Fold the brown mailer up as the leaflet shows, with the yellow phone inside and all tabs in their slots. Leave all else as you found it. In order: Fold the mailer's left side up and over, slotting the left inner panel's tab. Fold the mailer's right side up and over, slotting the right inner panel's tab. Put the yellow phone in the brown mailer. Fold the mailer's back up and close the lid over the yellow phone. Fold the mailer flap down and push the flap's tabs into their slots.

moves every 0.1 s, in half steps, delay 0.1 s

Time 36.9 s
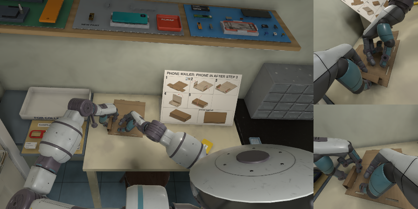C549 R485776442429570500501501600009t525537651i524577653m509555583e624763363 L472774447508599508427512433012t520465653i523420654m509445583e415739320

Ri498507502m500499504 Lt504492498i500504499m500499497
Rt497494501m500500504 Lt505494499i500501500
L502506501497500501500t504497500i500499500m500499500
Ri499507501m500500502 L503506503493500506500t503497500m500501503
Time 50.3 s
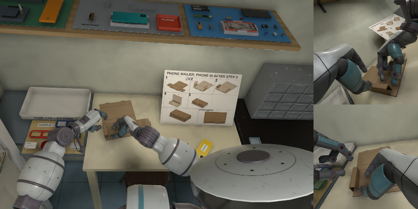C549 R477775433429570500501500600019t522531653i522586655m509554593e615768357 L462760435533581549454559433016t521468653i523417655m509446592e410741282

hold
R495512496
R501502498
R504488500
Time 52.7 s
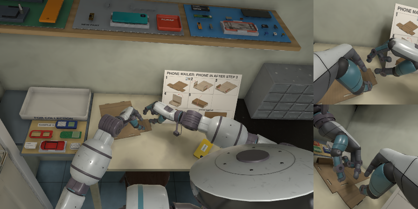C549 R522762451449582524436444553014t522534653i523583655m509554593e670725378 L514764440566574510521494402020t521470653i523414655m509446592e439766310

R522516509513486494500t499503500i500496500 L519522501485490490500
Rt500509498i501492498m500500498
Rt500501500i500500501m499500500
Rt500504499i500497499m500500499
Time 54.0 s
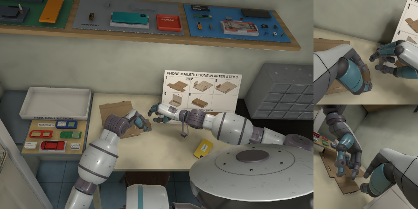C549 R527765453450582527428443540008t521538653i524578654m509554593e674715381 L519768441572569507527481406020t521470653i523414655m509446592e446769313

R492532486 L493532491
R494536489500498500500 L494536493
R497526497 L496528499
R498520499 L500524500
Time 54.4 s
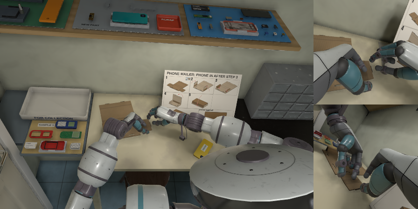C549 R526770451450582527428443539008t521538653i524578654m509554593e673719380 L518773439572569507527481406020t521470653i523414655m509446592e446770309

R498516499 L502524501
R496510500 L503526499
R491506501 L503526497i498496501
R487504499 L505526498
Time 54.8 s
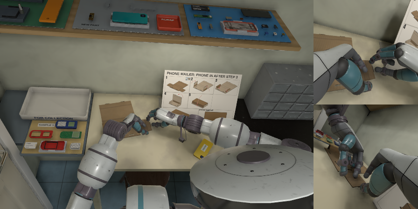C549 R525773451449582527428443539007t521539653i524578654m509554593e672720379 L517775440572569508528483405018t521470653i524417654m509446592e446770308

R487502499t501498501 Li496494502
Li496493502
Li495492502
Li495491502
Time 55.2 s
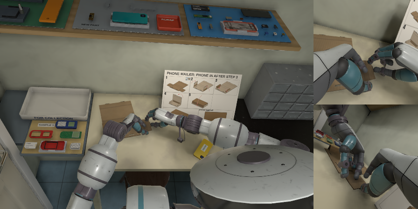C549 R524772450450582527428443539008t519538653i524578654m509554593e671721379 L517774440572569509528484405018t521470653i524418654m509446592e446771307

Rt504499500 Li495490501
Li495489501
R493506502 L505524498i495488501
R491504501 L505518498
R491502501t505499501 Li495488501
R491500501 Li495488501
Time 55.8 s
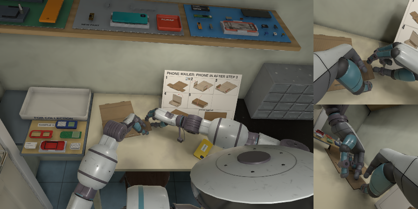C549 R523772450450582527428443539009t519537653i524578654m509554593e671722379 L518774440572569509528484405019t521470653i523416654m509446592e446771307

R492498499t506500501 Li495488501
R492494499t507502500 Li495487501
R492492499t507503500
R490490498
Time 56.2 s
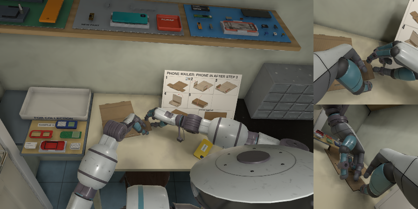C549 R523771450450582527428443539012t519534654i524578654m509554593e670721380 L518774440572569509528483405019t521470653i523416654m509446592e446771308

R486488497t508506499 Li495486501
R483486495t508507499
R479486494499500502500t509509499
R475488492t510511498 Li494485501
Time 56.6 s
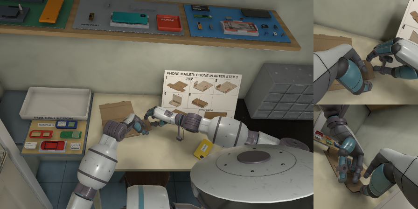C549 R522769450450582528427443539014t518531654i524578654m509554593e670721380 L518774440572569508528483405019t521470653i523416654m509446592e446771308

R473492492t511512498
R475496492t513514497
R478504496t514513497 Li494485501
R483510500t511509498 Li495486501
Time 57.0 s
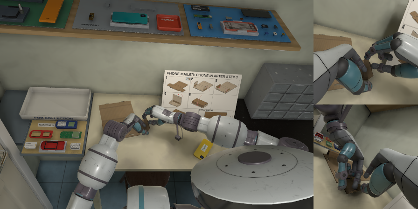C549 R519766448450582527427443538005t525541652i524578654m509554593e669721381 L518774439572569509528483405020t521470653i522414655m509446592e446771308

R502504507t496497501 L501516503
R516500508t492493502 L500510500
R526504510 L500502500
R528508511t496496501 L499494502i495486500
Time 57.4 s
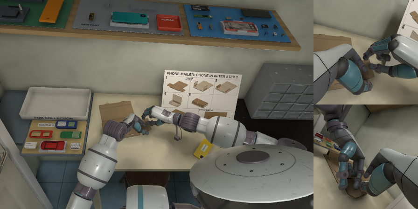C549 R519767449450582527428443539006t524540653i524578654m509554593e669722381 L518774439572569508527482405020t521470653i522413655m509446592e446771308

R526514510 L499490504
R520516508 L495488502i496496500
R514518503 L483490495i500507500
R506518500 L472496489i501513499
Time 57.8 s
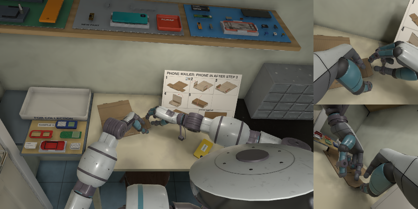C549 R525769451449582527428442539008t521538653i524578654m509554593e672720380 L517771440572569507527481406027t521470653i520400656m509446592e445770309

R501514498 L478506491i501511499
R496510499 L488512498i501506499
L496518500
R498506499 L500520500i500502500
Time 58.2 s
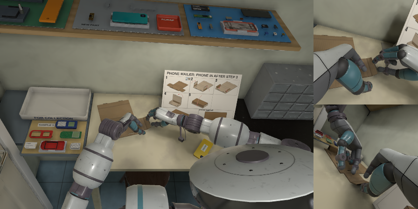C549 R525772451449582527428443539008t521537653i524578654m509554593e672721379 L513772438572569507527481406021t521470653i522413655m509446592e443769307

L501520498i500501500
L501518498
R498502499
hold
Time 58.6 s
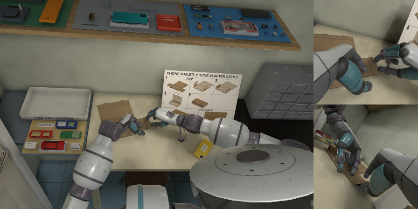C549 R524772451449582527428443539008t521537653i524578654m509554593e672721379 L513774438572569508527482405019t521470653i524415655m509446592e443769306

Li498499500
hold
hold
R492496499500496500500 Li497498501
R486490497500492500500
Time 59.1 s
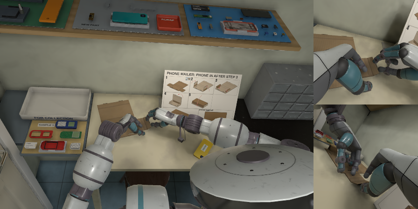C549 R524772451449582527428443539008t521537653i524578654m509554593e671721379 L513774438572569508527483405019t521470653i524415654m509446592e443769305

R482488497 Li497498500
R481494495 Li497497500
R477502493499498502500
R475510492501498503500t503502499 L501516496
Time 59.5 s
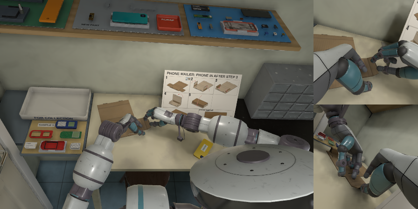C549 R521770450449582526427443536010t519536654i524578654m509554593e670718382 L513774439572569508527483405019t521470653i523415655m509446592e443769305

R471518491502500505500t506503499
R471522491503500508500
R478520491502500507500t511504500 Li497495501
R483514495t513503501
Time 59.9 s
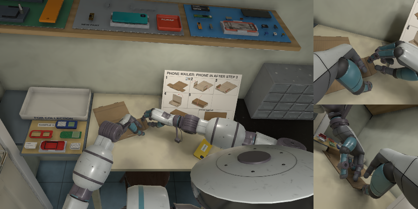C549 R518771448447580527428440535009t514537652i524578655m509554593e668723381 L512774438571570508528483406018t521470653i523417654m509446592e443769305

Rt514503501 Li497492501
Rt513502501 Li497491501
Rt513502501 Li496490501
Rt514502501 Li496490501
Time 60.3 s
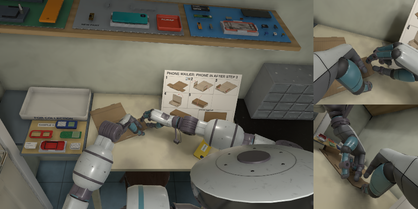C549 R517772448446579527428439535008t517538652i524578655m509554593e667725380 L512774438571570508528482406018t521470653i523418654m509446592e443769305

R485508494499498502500 Li496489501
R473504487499486504500t514502501 Li496488501
R460500480499476504500t514502500 Li496488501
R463496485499476502500 Li496488502
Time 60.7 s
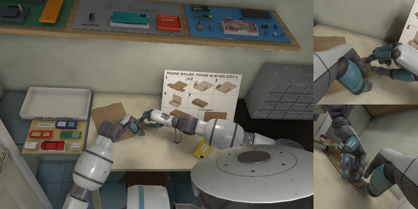C549 R516772447444579525428439532008t520538653i524578655m509554593e666721382 L513774438571570508528482406018t521470653i523416654m509446592e443769305

R473498487
R477496487t510507499 Li496487502
R478496485i500504502 Li496486501
R475494486497496503500t510509499i499505502 Li496485501
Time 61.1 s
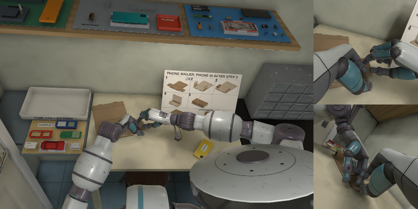C549 R513770446442579521425439524011t523533654i524575654m509554593e663708390 L511774438571569509529482406018t521470653i523417654m509446592e443769304

R475496486t511511498 Li496485501
R477498489t512512498i499506501
R480502490t513514497 Li495484502
R483500500t514515497i499506501
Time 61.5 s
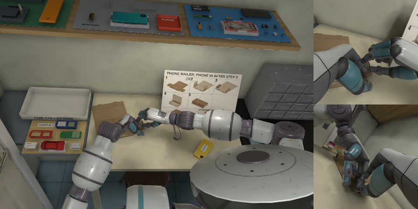C549 R511768445443579520424439523014t519531655i524577655m509554593e663706391 L511774438571570509529482406018t521470653i523416654m509446592e443769305

R486496518t514517496 Li495483502
R496492533497500501500t514518496 L511512504
R512492535495500496500t512521495 L514502503i495484501
R523492528494500489500t508522494 L511496500i496486500
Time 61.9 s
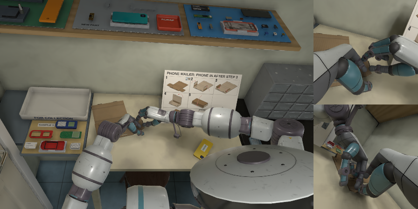C549 R511768448443580519424440523016t526530655i523579655m509554593e661702393 L511774438572569509528482406020t521470653i522412655m509446592e442769305

R527492524492502482500t504520494i500498499 L505492498
R523496518492502477500i500497499 L489492496499498502500i497497500
R516502513492500477500t492493502 L459490495506488502500i501510500
R508504507493500480500t490487504i500498500 L436494492509478504500i502514499
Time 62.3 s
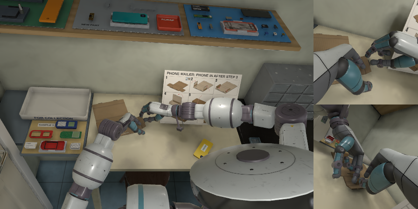C549 R517767453452586515418450526000t532552649i523580655m509554593e657684399 L512772438571570508529482406027t521470653i520399656m509446592e442769306

R502506505495500481500t491487504i500499500 L428496493511474504500
R502506505495500481500 L429500494513480505500i501506499
R500508504493500478500 L429506494516490508500
R497510503493500478500 L440512494516496508500
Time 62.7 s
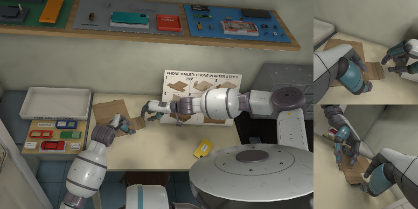C549 R518768454464593511412462528007t522539653i523579655m509554593e647667403 L497770437567570524543490410021t521470653i522412655m509446592e441769295

R493508502495500481500 L464518494
R496506500495502485500 L486520497
R497504501497500490500 L499518502
R500504500498500493500 L504518501
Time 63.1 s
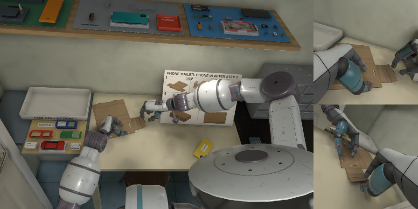C549 R518770454476597508408475529008t521538654i523578655m509554593e633652405 L488773437564571531545498411020t521470653i523414655m509446592e438768289

R498502499 L502518501
L501516498
hold
R499502502
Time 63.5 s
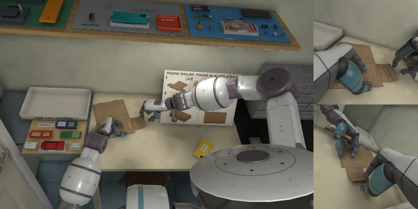C549 R518771454479598507407478530008t521538654i523578655m509554593e629649405 L489775437564570532545499411020t521470653i524414655m509446592e439769288

Li498499500
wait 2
Li497499501
hold
R499502504 Li497499500
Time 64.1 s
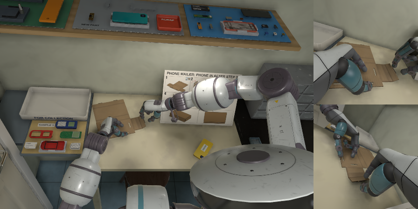C549 R518771454479598507407478530008t521538654i523578655m509554593e629649405 L489775437564570532545500411019t521470653i523414655m509446592e439769287

hold
hold
Li498498500
L501514498
L501506498
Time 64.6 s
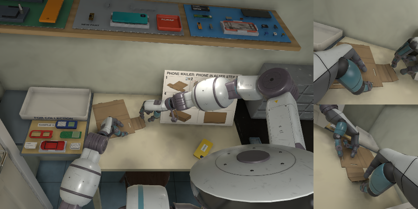C549 R518771454479598507407478530008t521538654i523578655m509554593e628649405 L489775437564570532545500411020t521470653i523414655m509446592e439769287

L500496500496502500500
L505488510496514500500i498499500
L512482524498526499500
L530482539498520499500i500501500
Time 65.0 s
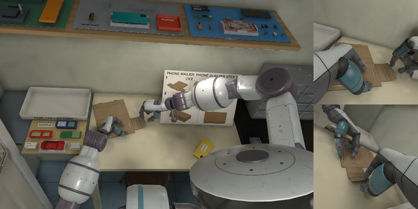C549 R518771454479598507407478530008t521538654i523578655m509554593e628649405 L490774438565571527539499408020t521470653i522412655m509446592e437767290

L550490547
L560498545500502500500
R502500501499502502500 L553504536
R497502501500514504500 L532512521
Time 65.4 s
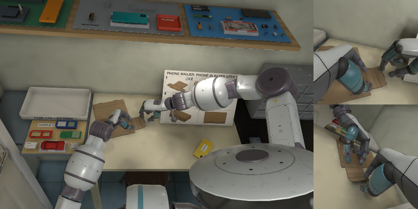C549 R518771455479598507407478530008t521538654i523578655m509554593e628649405 L500772447567571522533498406020t521470653i522413655m509446592e438766302

R496502505503526508500 L514518508
R506504502503522508500 L504520501
R514500497505512508500 L502518501
R512498485505508510500 L501514496
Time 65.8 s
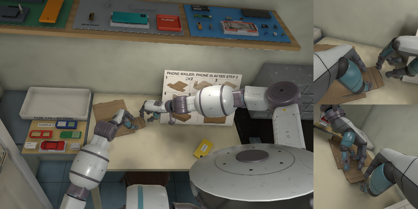C549 R518770456476596511413473541008t521538654i523578655m509554593e642664404 L503775449567571522533499406020t522470654i522414655m509446592e442769305

R515504478503508510500 L505514493498502499500
R518502477505510508500 L510512491498506499500
R520502476505510508500 L514512486497510501500
R522504470505512508500 L519512479497512501500i499502500
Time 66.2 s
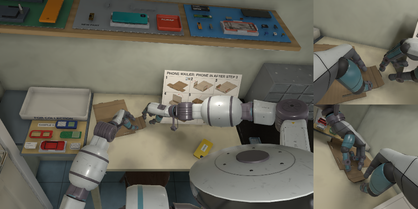C549 R521770451471594516418467546008t521538654i523578655m509554593e657681399 L504775448568570521531499405020t522469653i523412655m509446592e441768304

R521500468505512508500 L523512475498514499500t498502499i499503499
R523502464505514508500 L524514471498516499500t498502500
R522500466505512508500 L525512469496518500500t498503500i500504499
R519504469505512508500e536564456 L524512471496518500500t498502500i500503499
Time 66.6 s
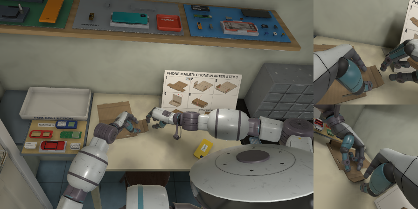C549 R526770444468592523424461552008t521538654i523578655m509554593e669699390 L508775442569570515521500402019t523469653i522412655m509446592e438766303

R515502472505510508500e529558460 L524512473496516500500t499496499i501506499m500500499
R512502475505510508500e526554461 L520512476496514499500t499491498i501510498m500500496
R511502478505508508500e520550465 L517512479498512499500t500486497i502515497
R508502486506504507500e514542469 L510510485498508499500t500490498i501512498m500500496
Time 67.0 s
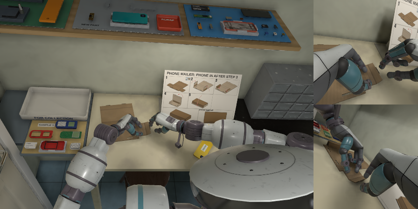C549 R529770439464589528431454556008t521538654i523578655m509554593e676711381 L512775437571570507511499401009t523462651i524420653m509446590e435764302

R505504491506502507500e511536472 L508508490497506501500t499499500i500503500m500500496
R501500496e507522483 Lt498506502i499495502m500500496
Re503510493 Lt498509503i499492502m500500496
Lt498509503i499491502m500500496
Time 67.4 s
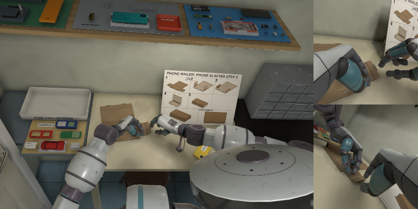C549 R530769437462587532433450556008t521538654i523578655m509554593e678718376 L513776435570571505508499400000t524456650i524427652m509446585e434763302

Lt498508502i498490503m500500508
Lt499508501i497486503
Li497484503
Li497484502
